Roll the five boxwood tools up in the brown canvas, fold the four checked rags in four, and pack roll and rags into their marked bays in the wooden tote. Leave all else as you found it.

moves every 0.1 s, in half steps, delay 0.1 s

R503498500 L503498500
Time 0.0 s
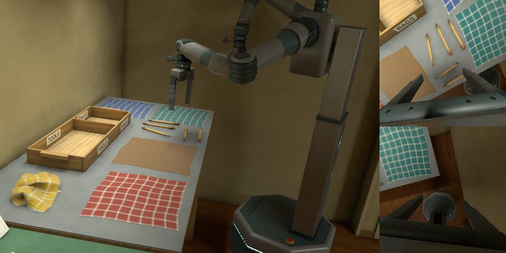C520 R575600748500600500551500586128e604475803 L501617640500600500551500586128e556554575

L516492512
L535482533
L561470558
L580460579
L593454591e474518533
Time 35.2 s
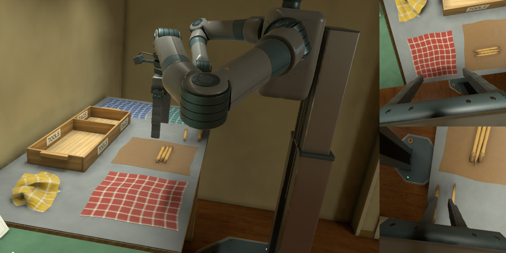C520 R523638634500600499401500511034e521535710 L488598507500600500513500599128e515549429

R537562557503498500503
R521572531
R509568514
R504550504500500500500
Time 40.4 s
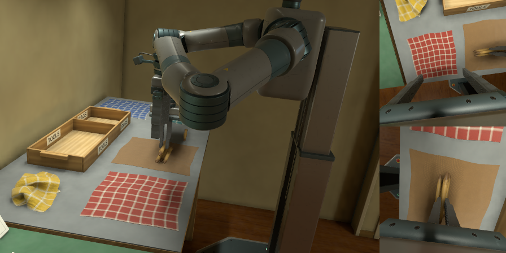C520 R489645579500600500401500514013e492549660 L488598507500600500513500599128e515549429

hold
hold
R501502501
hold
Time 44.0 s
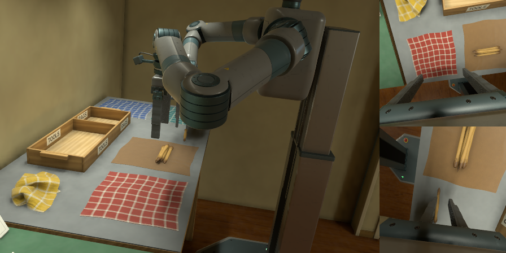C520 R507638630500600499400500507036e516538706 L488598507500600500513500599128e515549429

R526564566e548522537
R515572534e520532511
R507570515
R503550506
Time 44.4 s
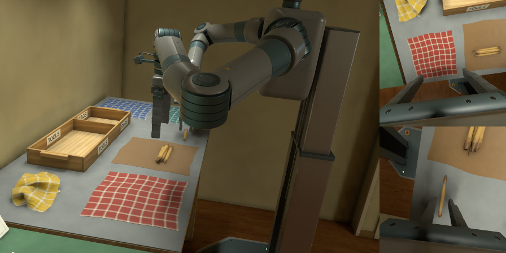C520 R511647640500600500400500505036e526540714 L488598507500600500513500599128e515549429

hold
hold
hold
hold
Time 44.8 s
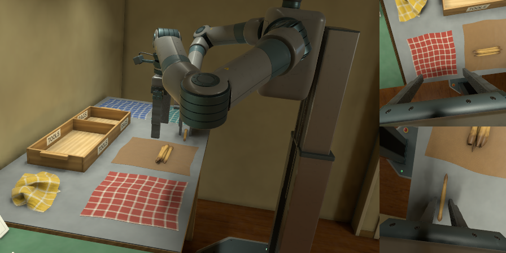C520 R511652640500600500400500505036e526544713 L488598507500600500513500599128e515549429

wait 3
R501498499
hold
hold
R501498499499500501464
hold
hold
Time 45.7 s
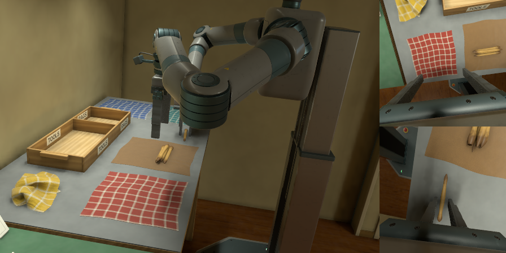C520 R511652640500600500400500505019e526544713 L488598507500600500513500599128e515549429

R503500500500500500500
hold
hold
hold
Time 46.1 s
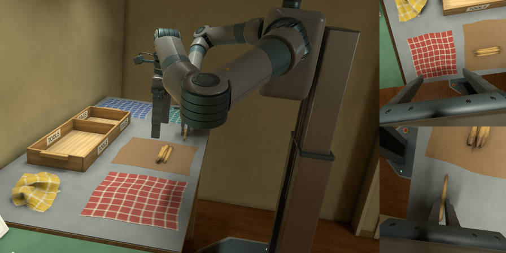C520 R511652640500600500400500505014e526544713 L488598507500600500513500599128e515549429

hold
R501470501
R501444496
R492424470500502500500
R484424441
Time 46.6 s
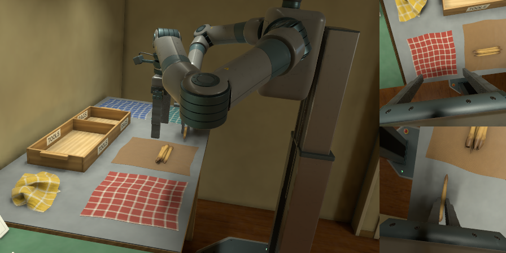C520 R511648640500600500400500505014e527542714 L488598507500600500513500599128e515549429

R474442409500504500500e421480433
R467464386500504500500
R463482374500506500500
R463490368500506500500
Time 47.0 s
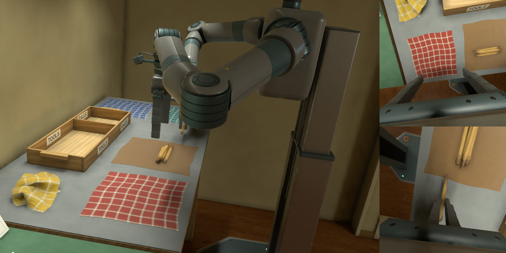C520 R507639627500600500400500507014e518539707 L488598507500600500513500599128e515549429

R464494366500506500500
R463494365499506501500
R463494365
R463494365499504501500e435512374
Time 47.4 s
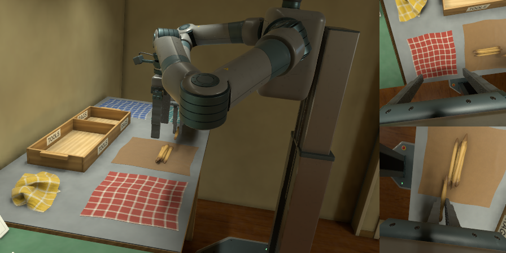C520 R501638607500600500401500510014e504542689 L488598507500600500513500599128e515549429

R463496365499506501500
R464500372
R472512393
R480526423499504501500
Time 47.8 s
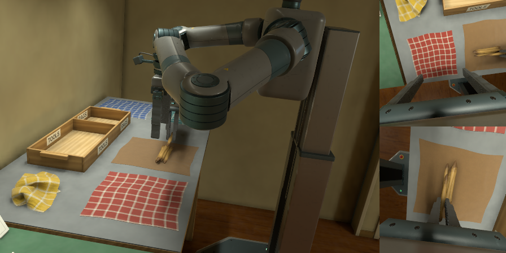C520 R495638587500600500401500513014e494544670 L488598507500600500513500599128e515549429

R490536455
R495538479
R498528493
R501518499
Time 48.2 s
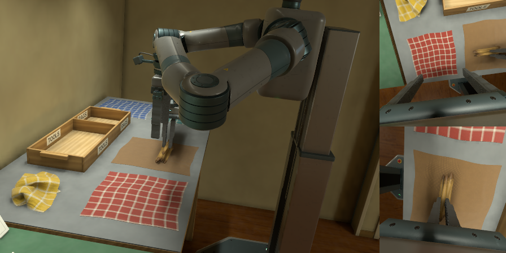C520 R492643579500600500401500514014e492549660 L488598507500600500513500599128e515549429

hold
hold
hold
hold
hold
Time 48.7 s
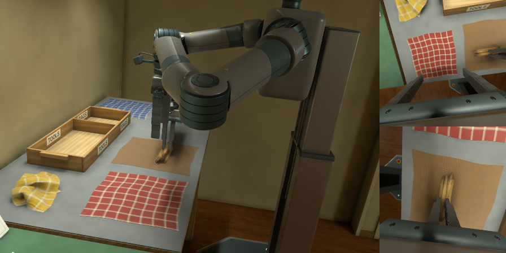C520 R492645579500600500401500514014e492550660 L488598507500600500513500599128e515549429

hold
R502498504
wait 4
R503498500500500500510
R503498500500500500505
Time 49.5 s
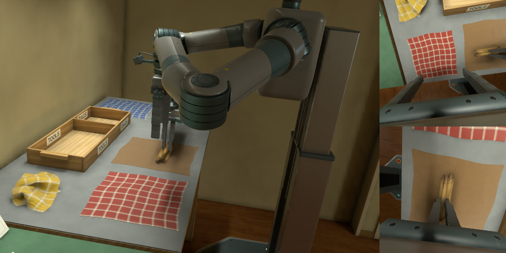C520 R492645579500600500401500514014e493550660 L488598507500600500513500599128e515549429

hold
hold
hold
hold
R503494503 L507508513500510500494
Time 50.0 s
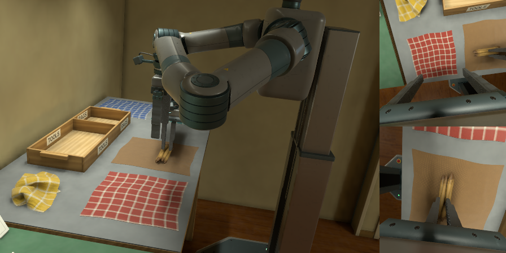C520 R492645579500600500401500514019e492550660 L488598507500600500513500599128e515549429

R503490503 L512518525500522500485e486510514
R501484501 L517530538500536500500e478518523
R501480501 L518536548500544500491
R501478501 L521540550500548500500
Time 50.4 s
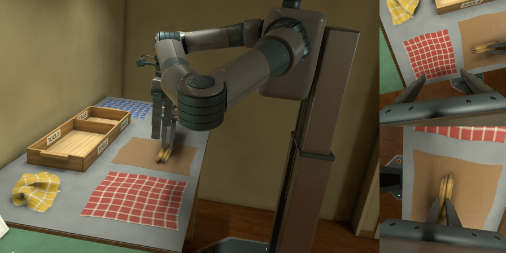C520 R492644579500600500401500514019e492550660 L489601510500600500524500597104e513551430

R501478501 L523542555500550500491
R501478501 L523544555500552500500
R501478501 L524544556501552501491
R503480503 L523544555501552501500
